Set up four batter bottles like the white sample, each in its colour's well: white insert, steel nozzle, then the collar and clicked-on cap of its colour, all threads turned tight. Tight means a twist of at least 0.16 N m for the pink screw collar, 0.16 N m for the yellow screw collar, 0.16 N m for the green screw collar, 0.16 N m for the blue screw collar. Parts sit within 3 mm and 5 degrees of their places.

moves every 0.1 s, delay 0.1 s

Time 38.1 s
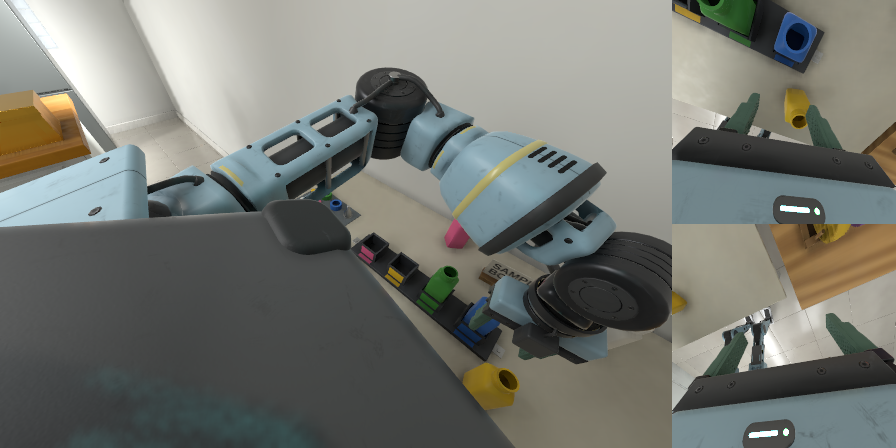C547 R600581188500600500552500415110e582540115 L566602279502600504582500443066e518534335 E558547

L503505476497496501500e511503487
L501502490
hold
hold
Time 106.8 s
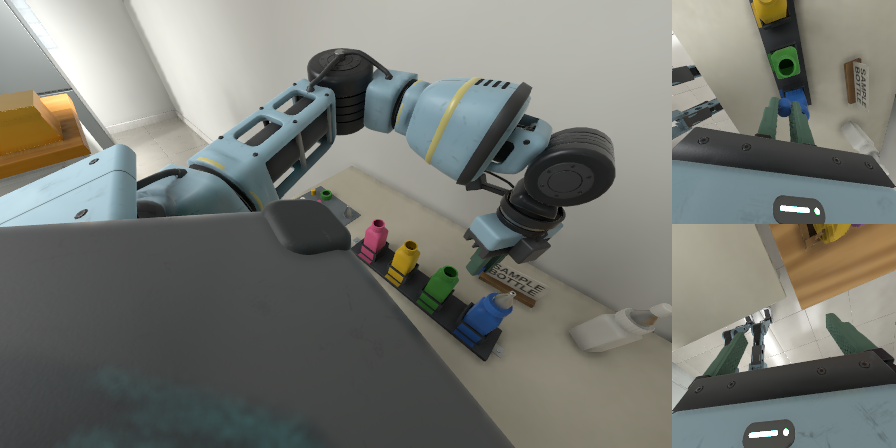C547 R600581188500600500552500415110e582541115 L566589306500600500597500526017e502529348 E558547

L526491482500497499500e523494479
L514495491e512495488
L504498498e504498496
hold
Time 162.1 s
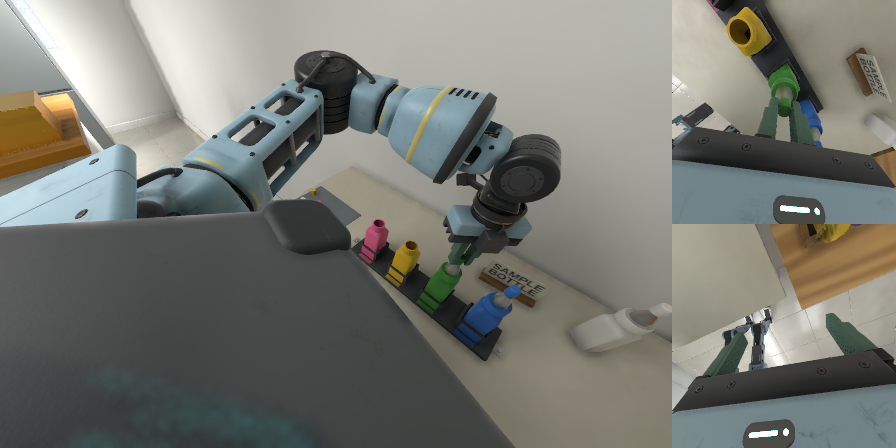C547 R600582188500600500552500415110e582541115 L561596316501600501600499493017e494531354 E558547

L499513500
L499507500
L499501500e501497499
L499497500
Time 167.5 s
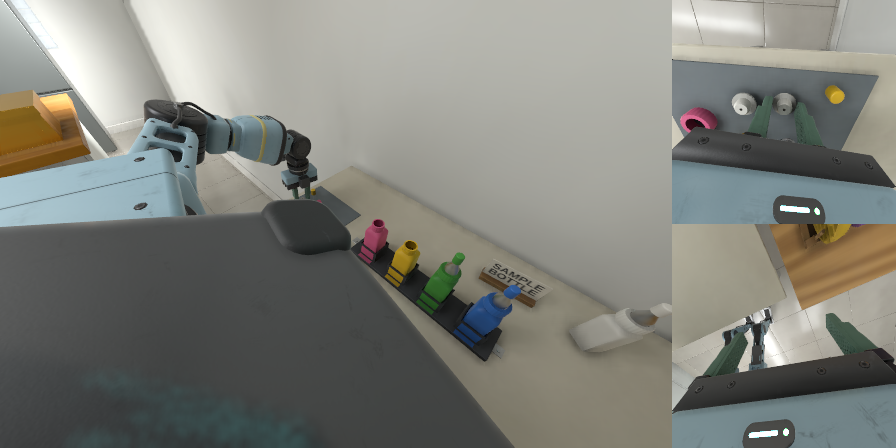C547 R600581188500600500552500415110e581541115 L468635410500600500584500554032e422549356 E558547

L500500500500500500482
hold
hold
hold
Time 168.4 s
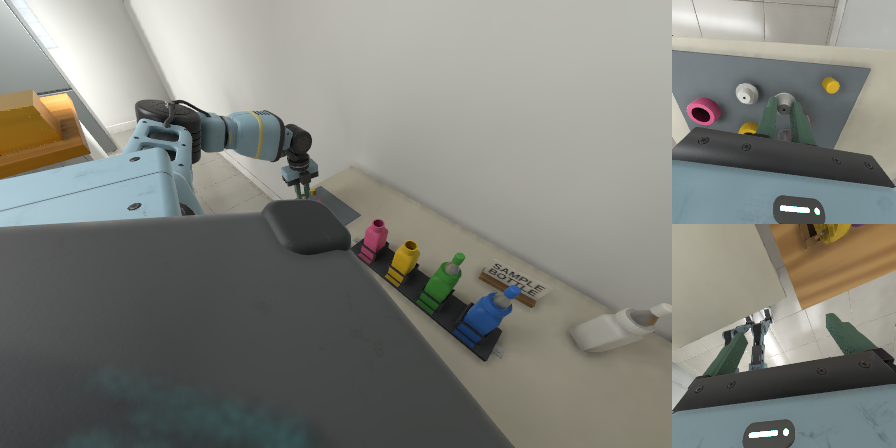C547 R600581188500600500552500415110e582541114 L471627407500600500583500556019e419547355 E558547

L534477468500491500500
L534479467500491500500
L534480467500491500500
L534480467500491500500
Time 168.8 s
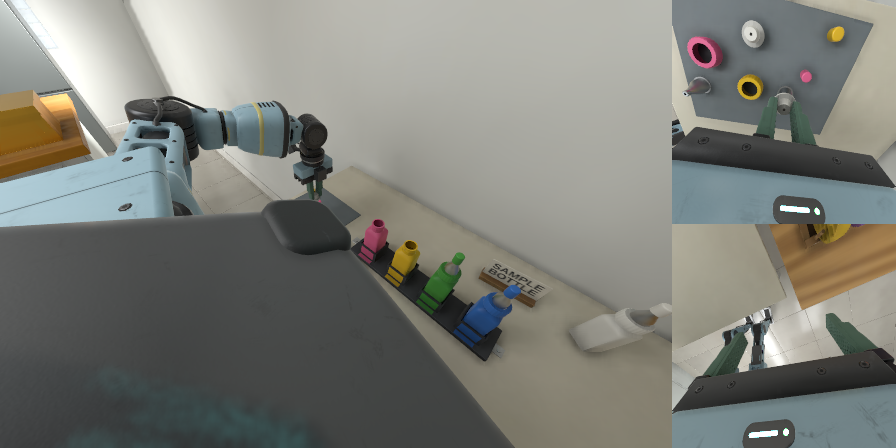C547 R600581188500600500552500415110e581541114 L485617393500600501575499566019e420546355 E558547

L534479467500492500500
L534479467499492500500
L534480467499491500500e520494509
L534480467500491500500e524491509
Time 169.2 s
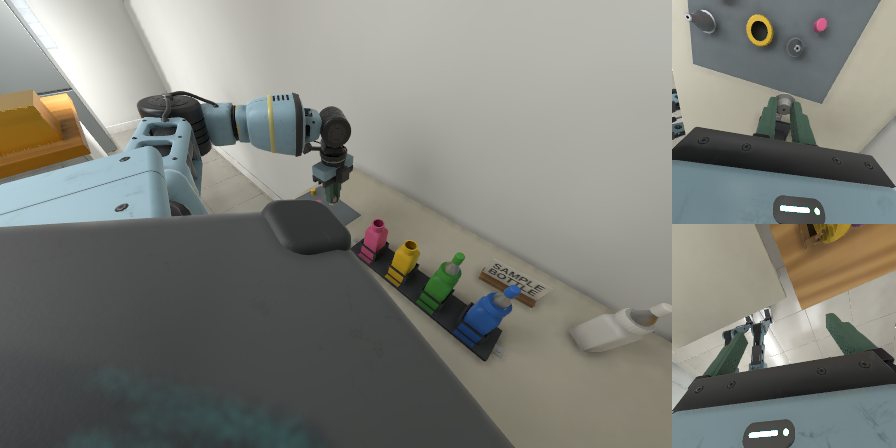C547 R600581188500600500552500415110e581541115 L498609380500600501567500574019e425546358 E558547

L534481466500491500500
L535483466500491500500
L536487465500491499500
L536490464500492499500
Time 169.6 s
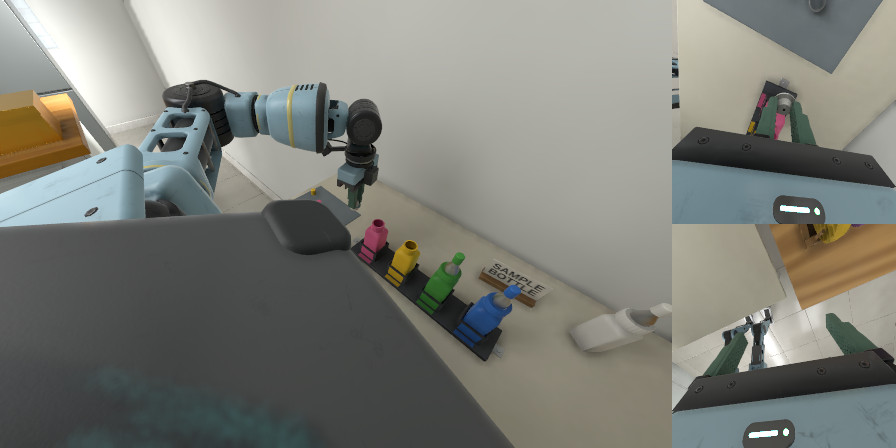C547 R600581188500600500552500415110e582541115 L513600365500600501556500583019e437542361 E558547

L536494464500492500500e539491505
L537496464499491500500e542491503
L537498464499491500500e545491500
L535500465500492500500
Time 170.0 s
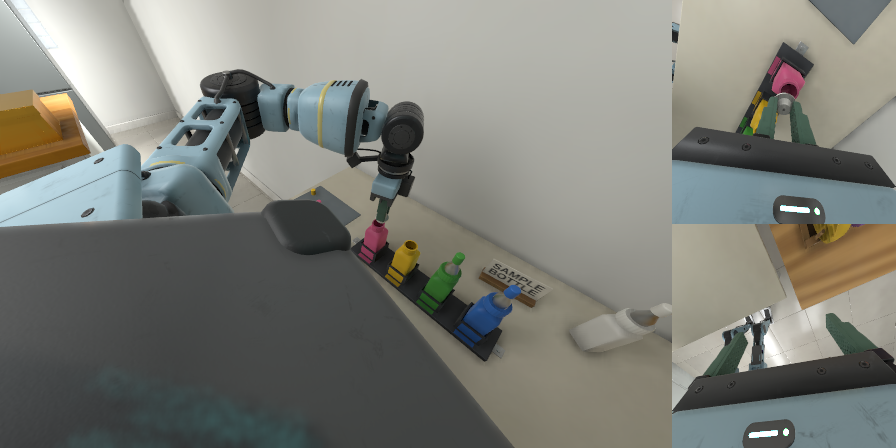C547 R600581188500600500552500415110e581541114 L529597349500600501545500589019e454538363 E558547

L530500470500493499500
L523501477500494499500
L512500488
hold
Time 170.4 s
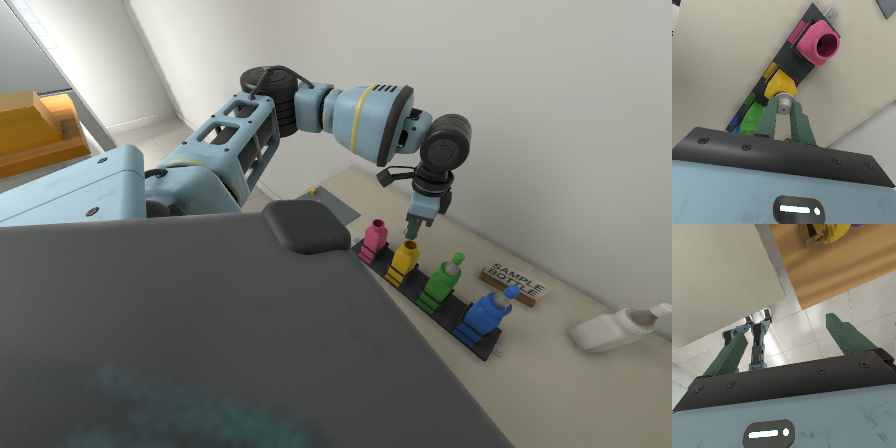C547 R600581188500600500552500415110e581541115 L542597336500600501535500594019e470537362 E558547

L500500500
L500500500
L500501500500499500500
L500509500500492500500
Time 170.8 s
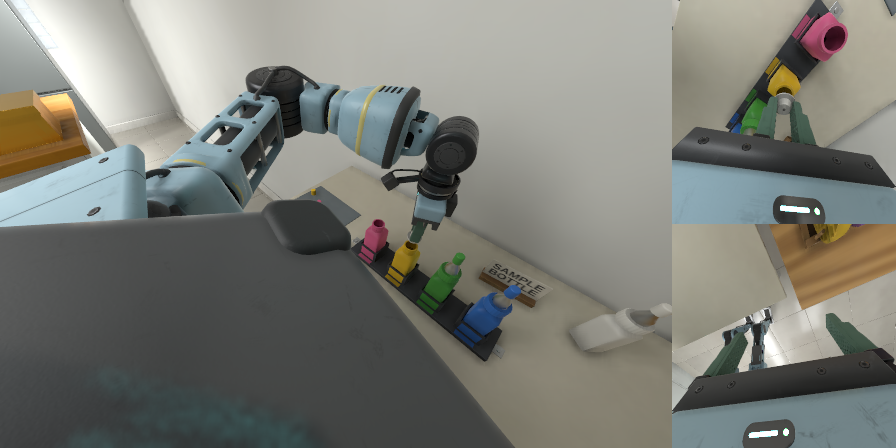C547 R600581188500600500552500415110e582541114 L543597335500600500534500594019e472537362 E558547

L500516500500485500500
L500517500500482500500
L501514500500481500500
L500510500500481500500e501501500
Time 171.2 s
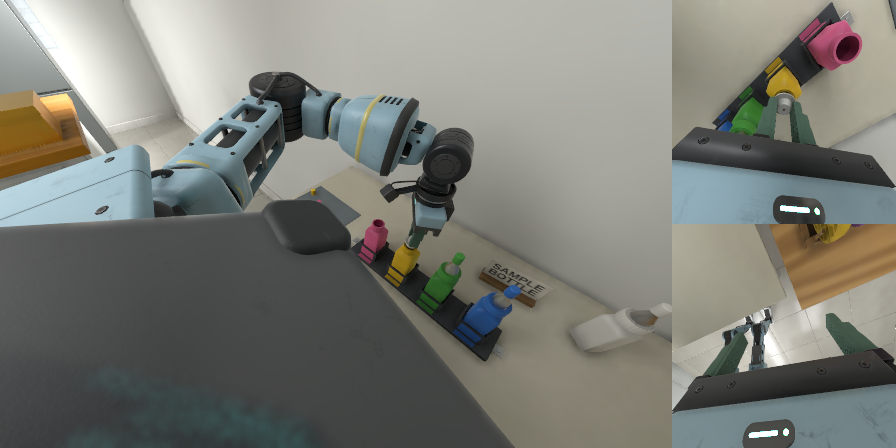C547 R600581188500600500552500415110e581541114 L543603335500600500516500599019e472539362 E558547

L500507500500481499500
L500502500500481499500
L500501500500482500500
L500501500500489501500
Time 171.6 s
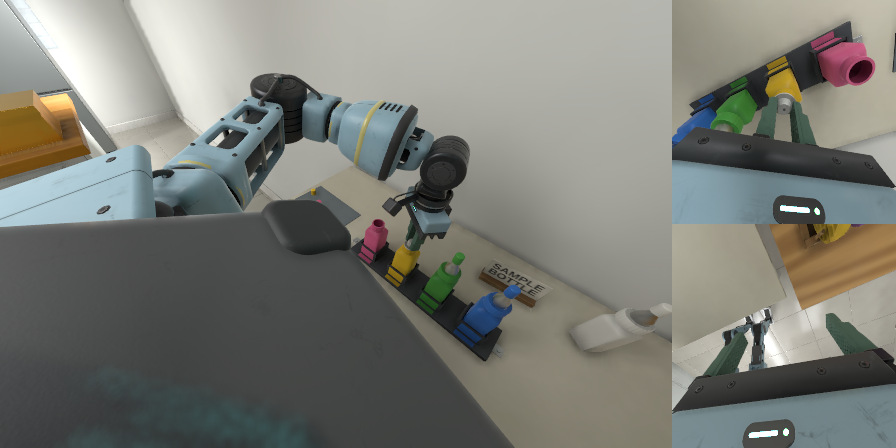C547 R600581188500600500552500415110e582541114 L543605335500600500484500599020e472540362 E558547

hold
L500500500500499500500
hold
L500500500500500500513
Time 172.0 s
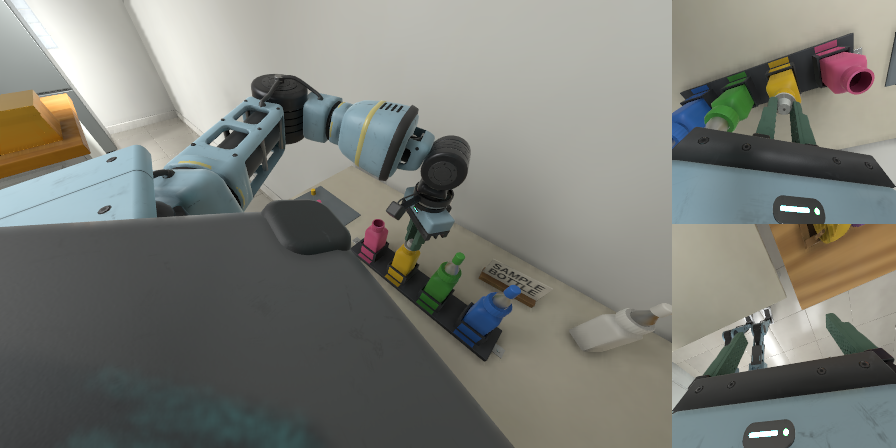C547 R600581188500600500552500415110e581541114 L543605335500600500477500597019e472540362 E558547

hold
hold
hold
L499498501500499500506
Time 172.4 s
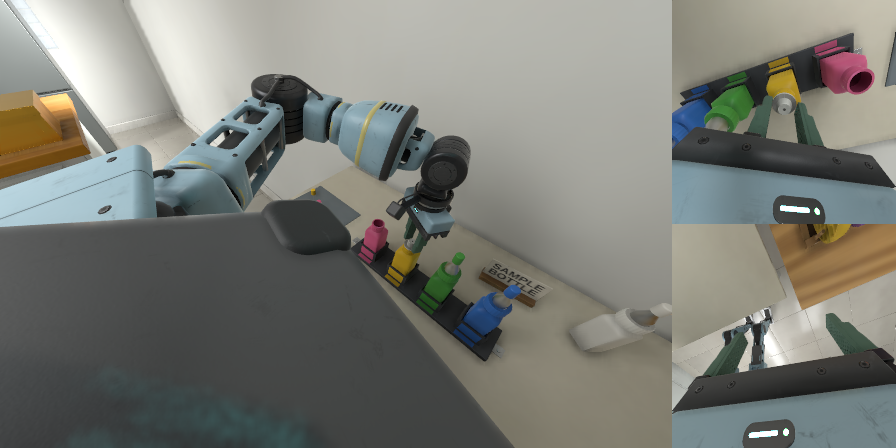C547 R600581188500600500552500415110e581541114 L543605335500600500478500597032e472540362 E558547

L496485505500497500500
L490473510500495500500
L479479521500493500500
L469492531500493500500e459499504
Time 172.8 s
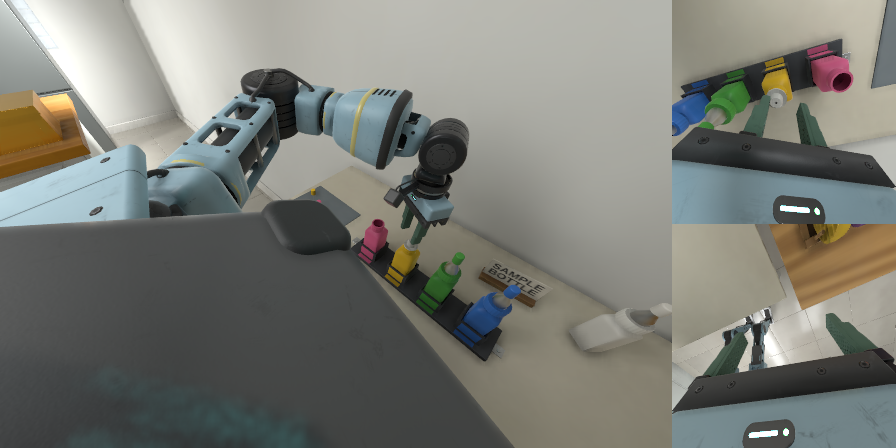C547 R600581188500600500552500415110e581541115 L538597340500600500471500596038e465538363 E558547

L464502536500493500500e456502502
L463505537500492500500e455506500
L463507537500492501500e457508498
L464507537500492501500e461508496
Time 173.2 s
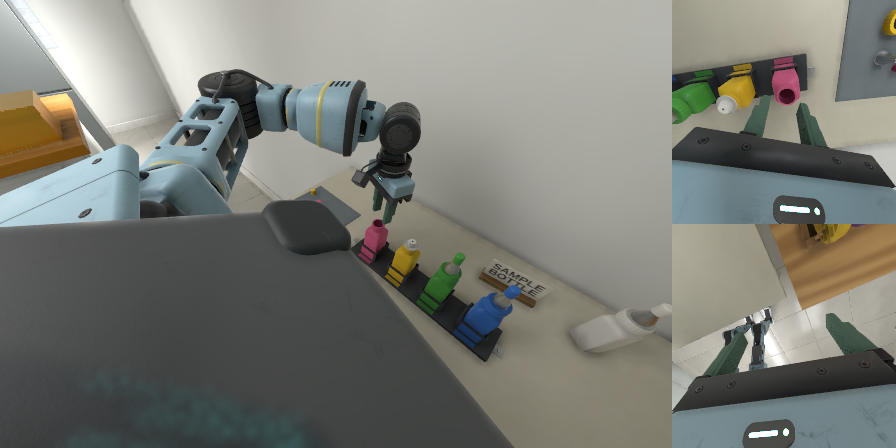C547 R600581188500600500552500415110e581540114 L524598354500600500461500592038e450538363 E558546

L464507537500492500500e463506493
L464510536501492500500
L465515536501493500500
L466521535500493501500
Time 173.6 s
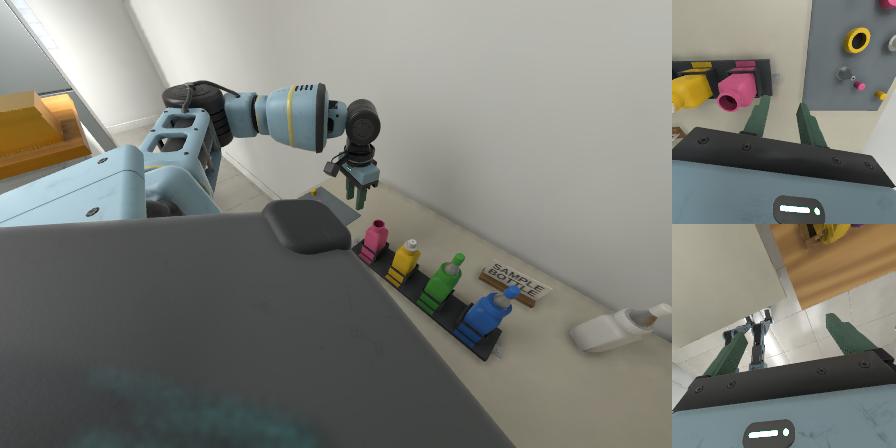C547 R600582188500600500552500415110e582541115 L507604372500600500449500586038e431544360 E558546

L468522533500492500500
L469525531500492500500
L469528531500492500500
L471529529501492500500
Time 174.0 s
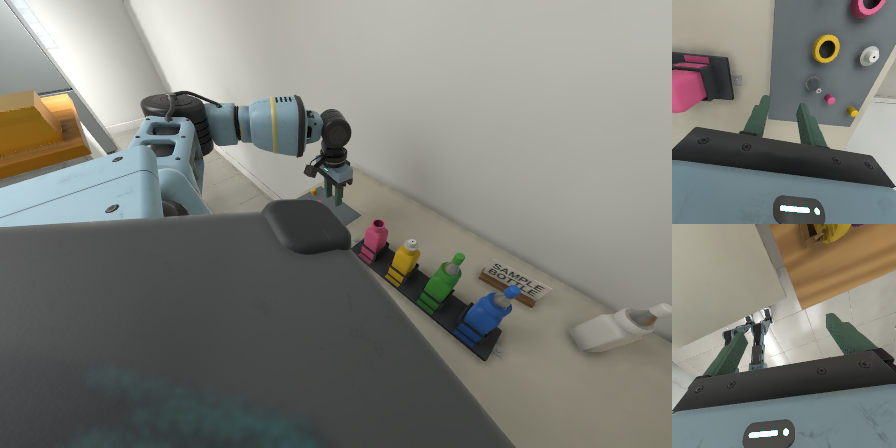C547 R600582188500600500552500415110e582541115 L493615386500600499439501579038e424546357 E558547

L475526524501494501500
L481519519500496500500
L490510510500497500500
L497503503
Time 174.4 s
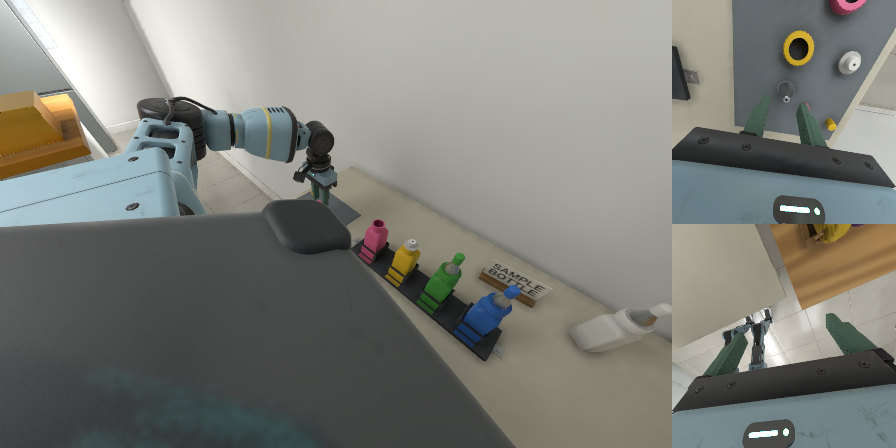C547 R600582188500600500552500415110e582541114 L485623395500600500434500575038e422547356 E558547

hold
hold
L500516499
L500531499
L500534500
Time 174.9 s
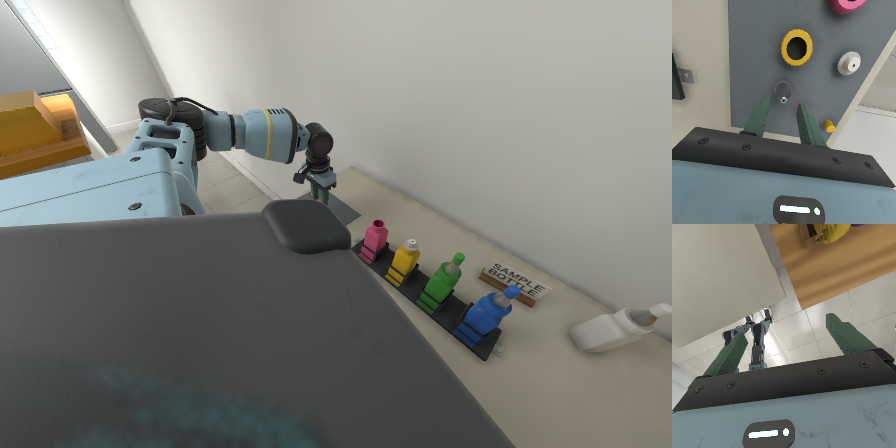C547 R600582188500600500552500415110e582541115 L485628395499600500433500575038e424548357 E558547

L501527500
L499516499
L500505499
hold
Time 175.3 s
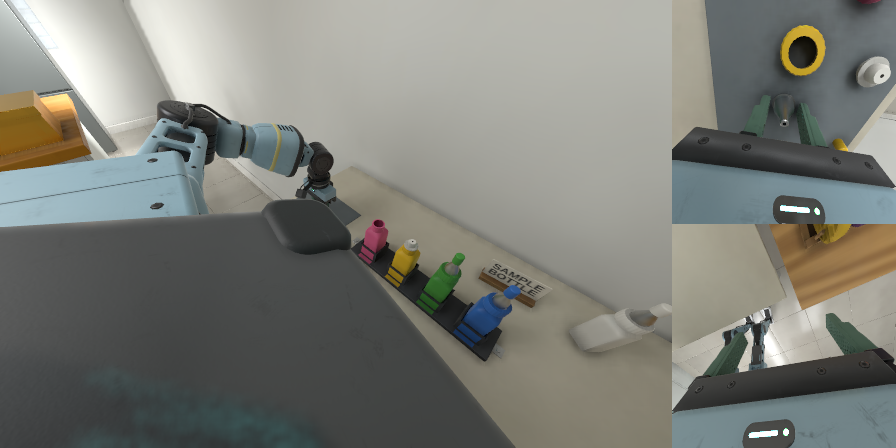C547 R600582188500600500552500415110e582541115 L485638394499600500433500574038e426549358 E558547

hold
L500500500500500500481
hold
hold
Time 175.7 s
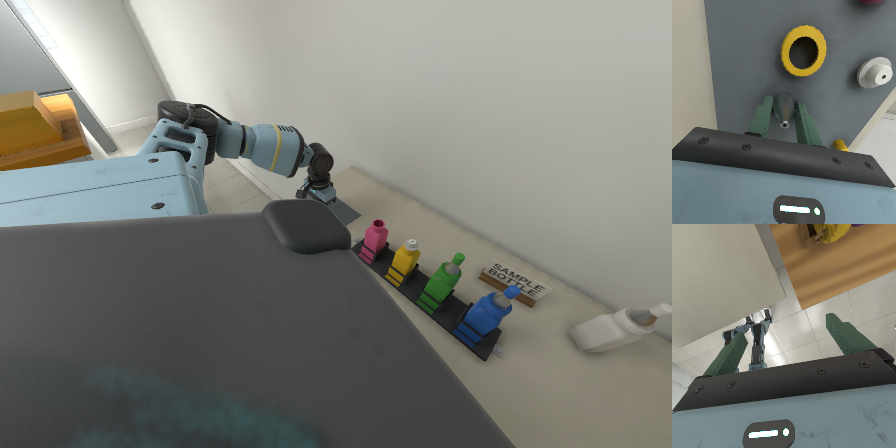C547 R600582188500600500552500415110e582541115 L485638394499600500433500574026e426549358 E558547

hold
L501497500
L505485495500499500500
L512472489500497500490
L521468479500495500500
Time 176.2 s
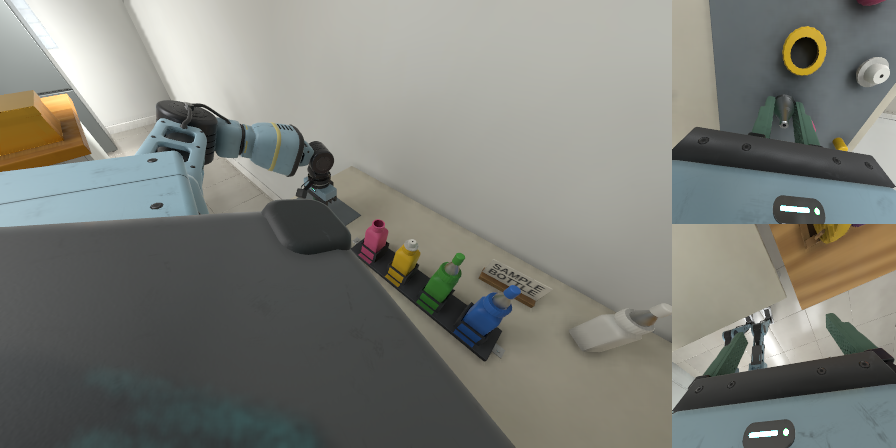C547 R600582188500600500552500415110e582541114 L486635394500600500433500574026e426549358 E558547

L528469472500493500500
L531470469500492500500
L531470469500491500500e513494506
L531471469500491500500e516491506
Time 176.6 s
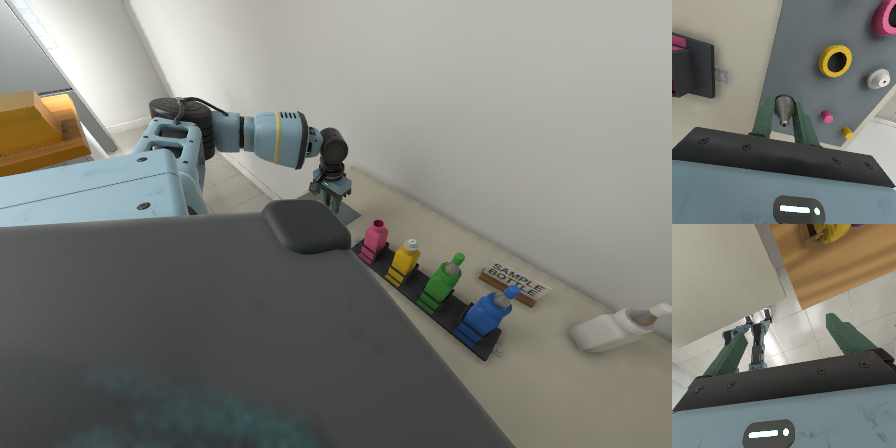C547 R600582188500600500552500415110e582541115 L497621383500600500426500567026e426547358 E558547

L531470469500492500500
L531471468499492500500
L531472468499492500500
L533474467500492500500
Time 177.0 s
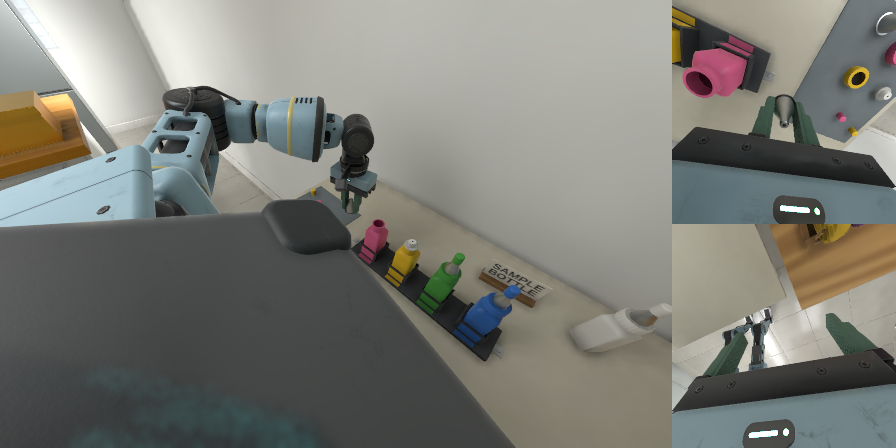C547 R600582188500600500552500415110e582541115 L512607367499600500417500556026e437543361 E558547

L534478466500492500500e532489506
L535483465500492500500e537486504
L536487464500492499500e540487502
L537492463500492499500
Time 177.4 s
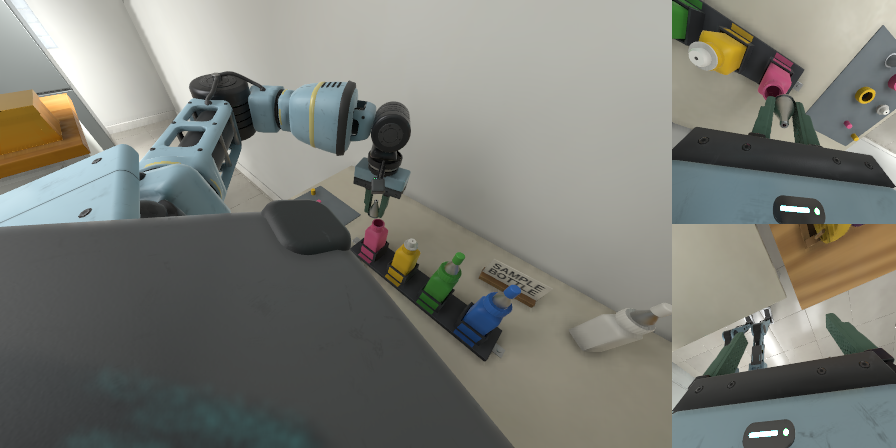C547 R600582188500600500552500415110e582541115 L524598353499600500412499547026e449539363 E558547

L535499463500492500500
L531498469500493499500
L523500476499495499500
L512500487499497500500
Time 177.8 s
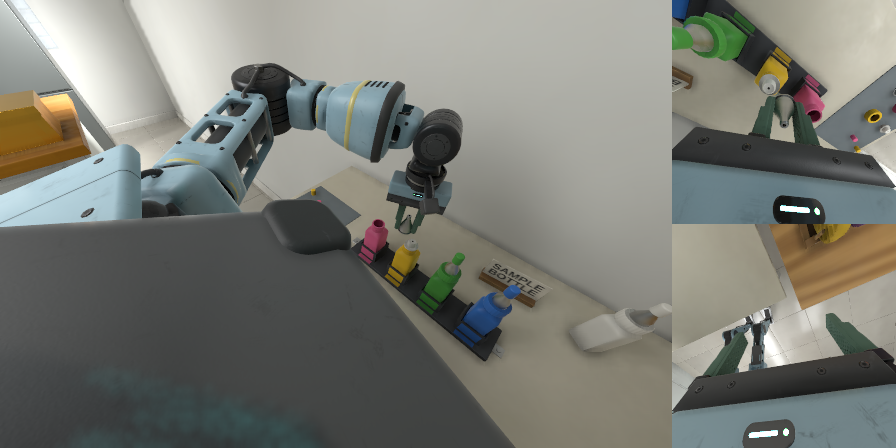C547 R600582188500600500552500415110e581541115 L540596338499600500407499536026e467536362 E558547

L503500496500499500500
hold
hold
hold
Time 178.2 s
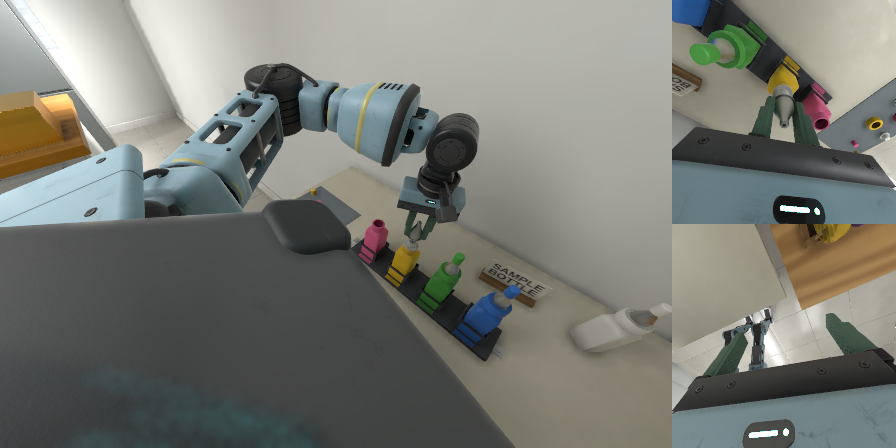C547 R600582188500600500552500415110e582541115 L543596335500600500406500534026e471536362 E558547

hold
L501507500500494500500
L502513500500488500500
L501514500500486500500e502502500
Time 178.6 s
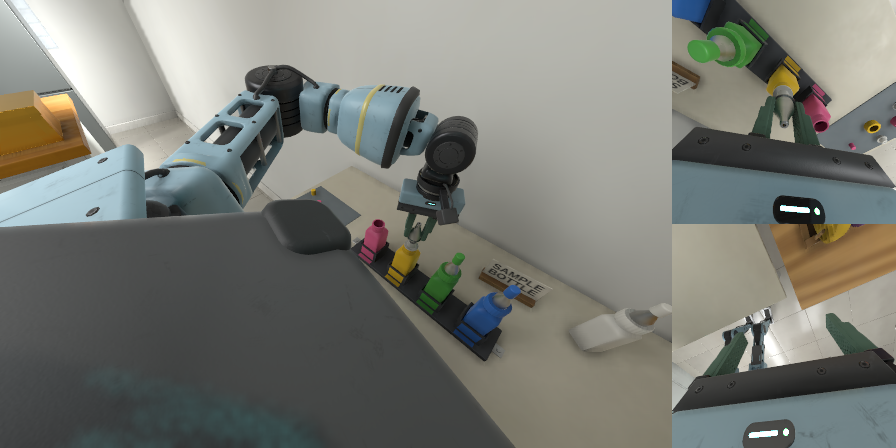C547 R600582188500600500552500415110e582541115 L543598335499600500404500528026e471536362 E558547

L501512500500486500500
L500511499500486500500
L500509499500486499500
L500506500500486500500
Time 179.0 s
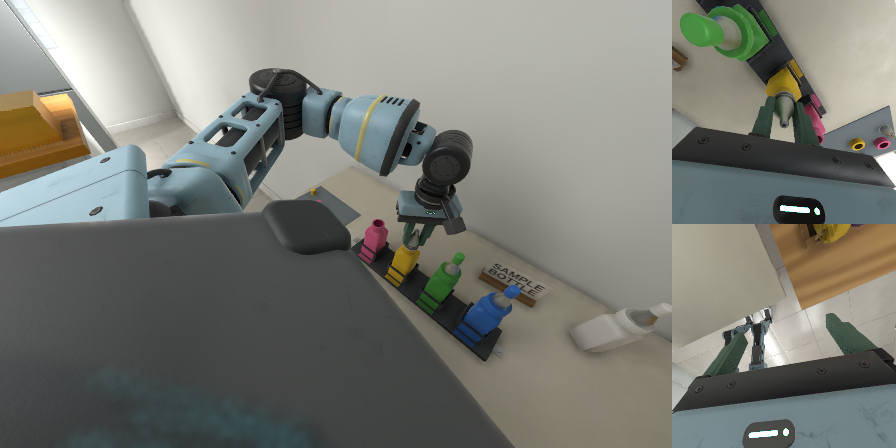C547 R600581188500600500552500415110e581541115 L543603334500600499400500507026e472538362 E558547

L500504501500487500500
L500502500500492500500
hold
L500501500
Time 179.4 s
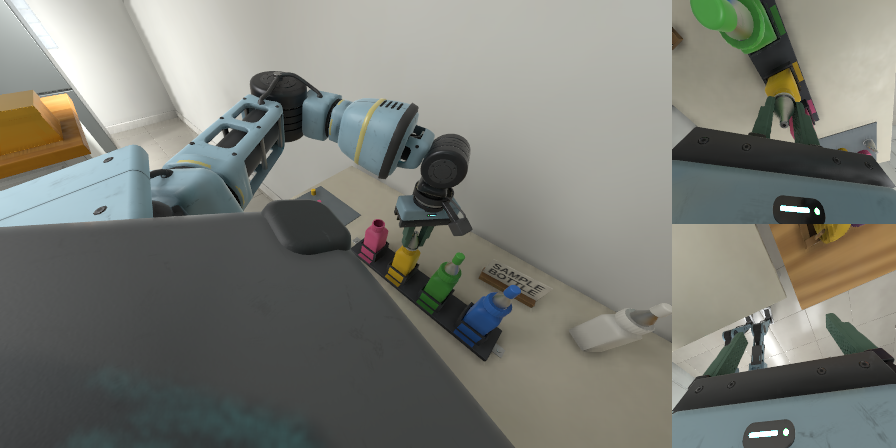C547 R600581188500600500552500415110e582541115 L543604335500600499400500491026e472539362 E558547

hold
L500501500501500500512
hold
L500501500500500500500
hold
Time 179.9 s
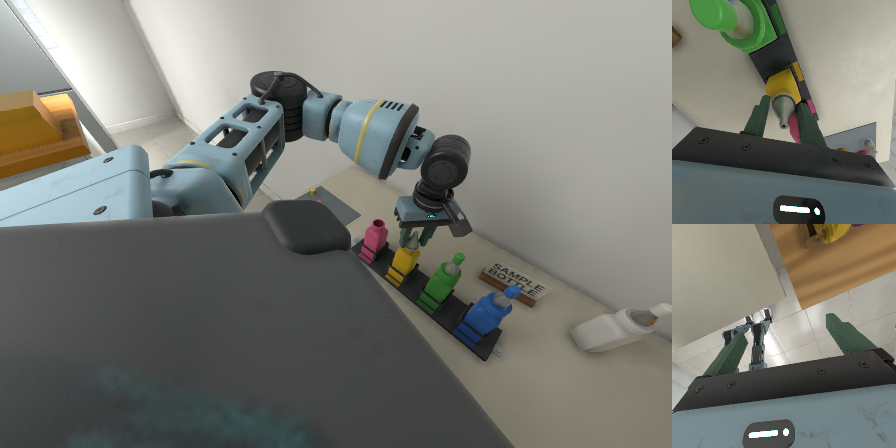C547 R600581188500600500552500415110e581541115 L543605334500600500400500491038e472539362 E558547

L500497500
L500482500500499500500
L499467501500498500516
L490463507500497500500e484483501
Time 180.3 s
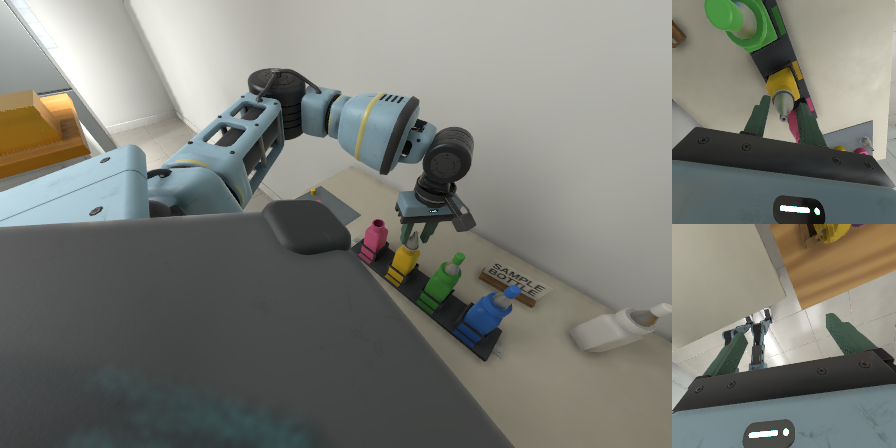C547 R600581188500600500552500415110e581541114 L543597335500600500401500489052e471536362 E558547

L479469515500496500500
L468487523500496500500
L460504528500496501500
L457512529500496501500
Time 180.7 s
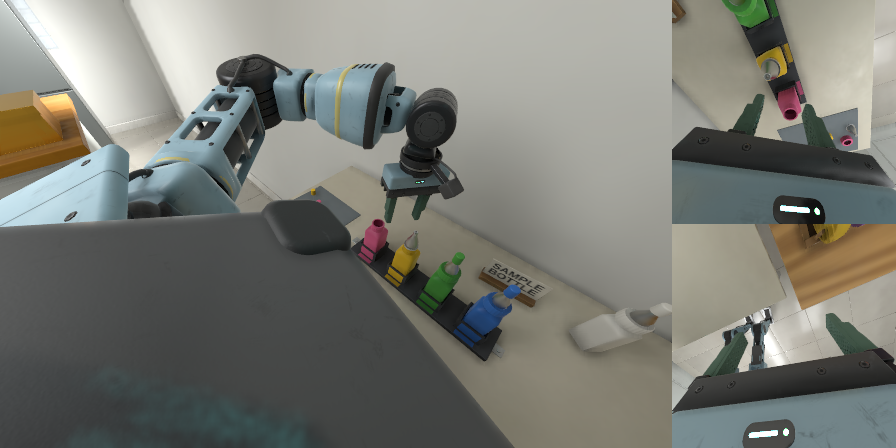C547 R600581188500600500552500415110e581541115 L532590342500600500401500484054e461533363 E558547

L458513529500496500500
L458516528500496500500
L459518528500496500500
L460521528500496501500
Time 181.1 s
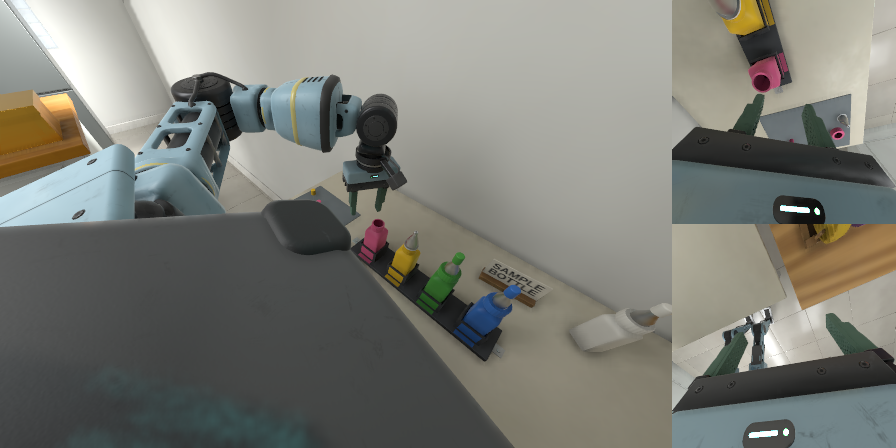C547 R600581188500600500552500415110e581541114 L514596355500600499402500478054e440540362 E558547

L461523527500496501500
L461524526500496500500
L461525526500496500500
L462525526501496500500
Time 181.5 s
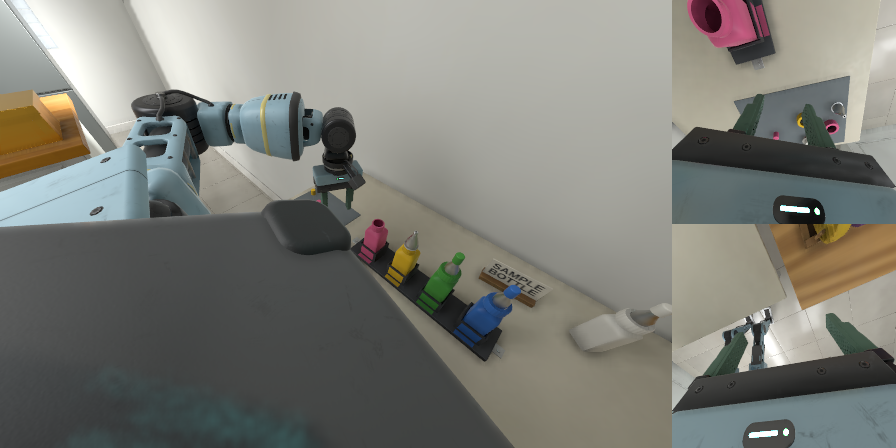C547 R600581188500600500552500415110e581541114 L496606367500600499404500472054e423545357 E558547

L462525526501496500500
L462525526500496500500
Re499500500 L463525525500497501500e482506488
L469521521500497501500e488506490
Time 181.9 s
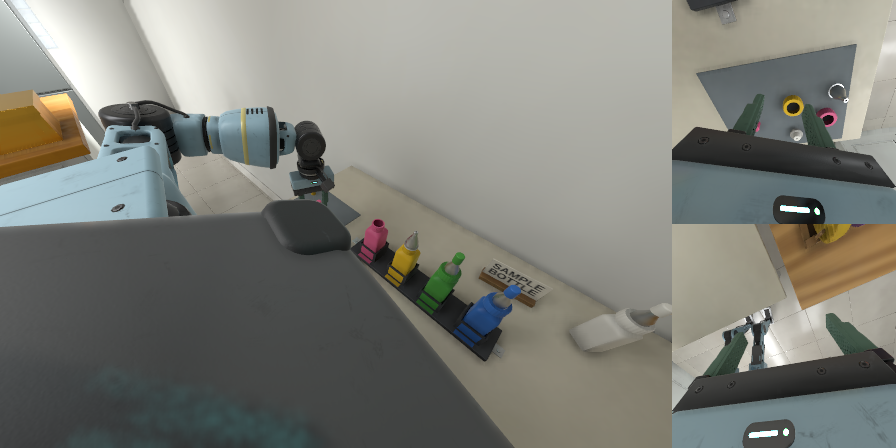C547 R600581188500600500552500415110e581541114 L480618378500600499406500466054e411547350 E558547

L477515516500497500500
L487508509
L496503503
hold
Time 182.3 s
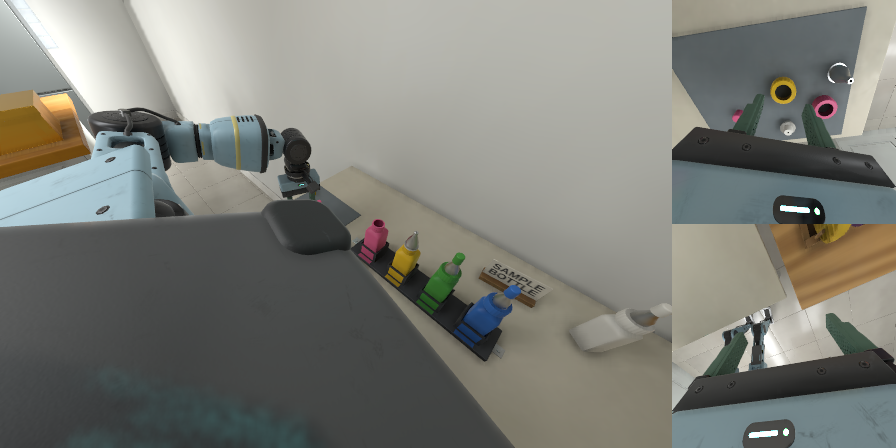C547 R600581188500600500552500415110e581540114 L471624384500600499407500463054e407549348 E558547

L500500500
L500503500
L500516499
L500530499
L500533500
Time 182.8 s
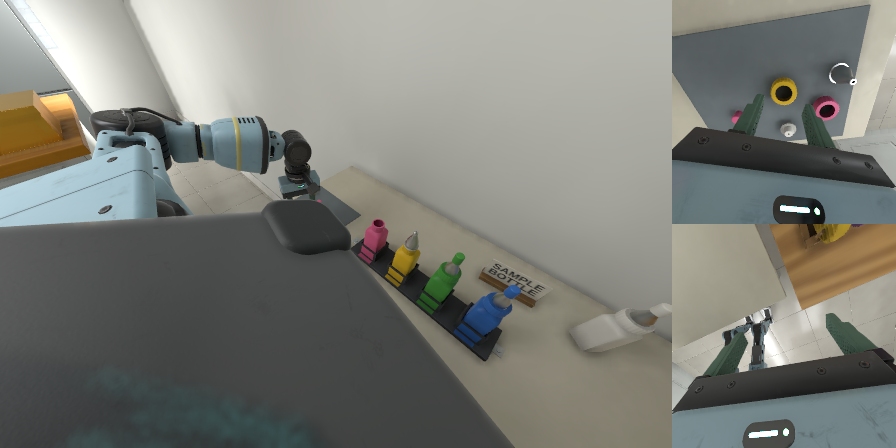C547 R600581188500600500552500415110e581540115 L471627384500600499407500463054e408549348 E558547

L500528499
L500516499
hold
hold
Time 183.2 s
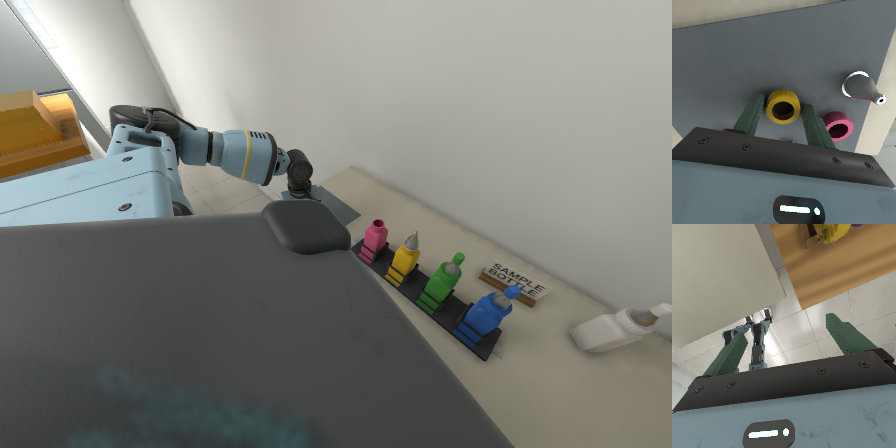C547 R600581188500600500552500415110e581540114 L471638384500600499407500463054e412549351 E558547

hold
L500500500500500500482
hold
hold
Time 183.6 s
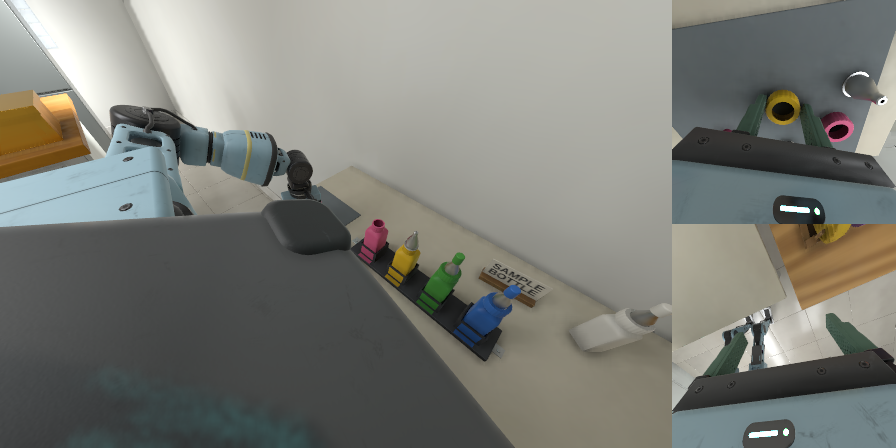C547 R600581188500600500552500415110e581540114 L471638384500600500407500463043e412549351 E558547

hold
L504492498
L511477493500499500500
L522468486500498500490
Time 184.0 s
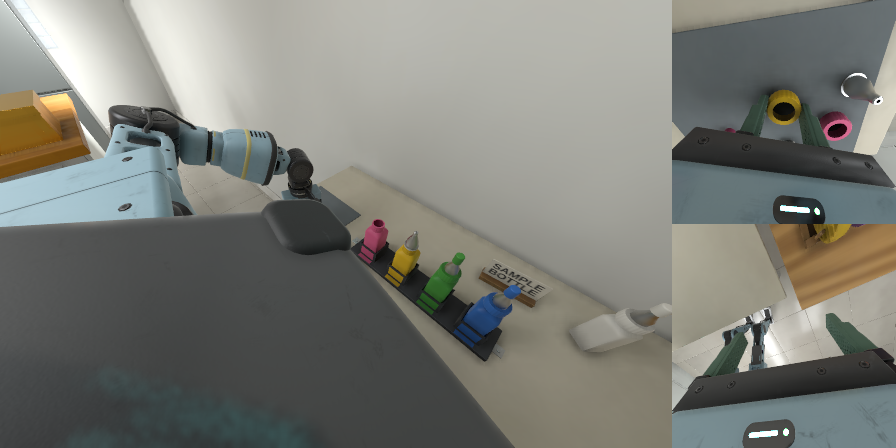C547 R600581188500600500552500415110e581540114 L473635383500600499407500463043e411549350 E558547

L532468478500496500500
L538470474500495500500
L539471474500495500500
L539471474500496500500
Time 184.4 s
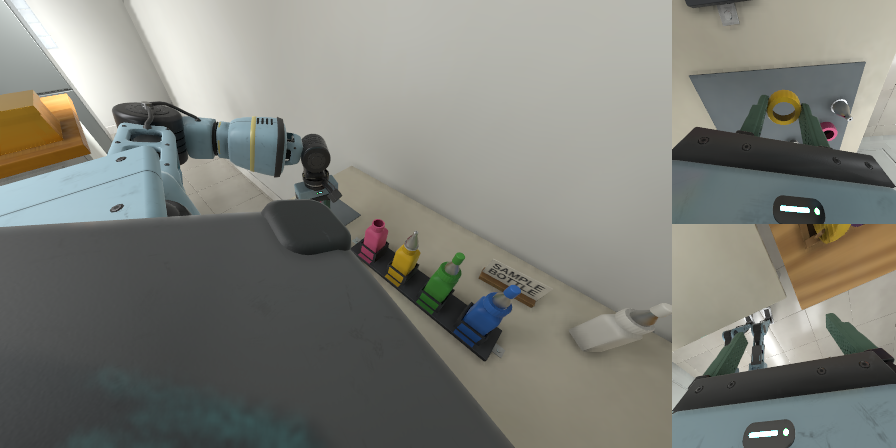C547 R600581188500600500552500415110e581540114 L489620372500600500410500457043e416547354 E558547

L539471474500496500500
L540471473500495500500
L540471473500495500500e535488514
L539471473500496500500e537484512
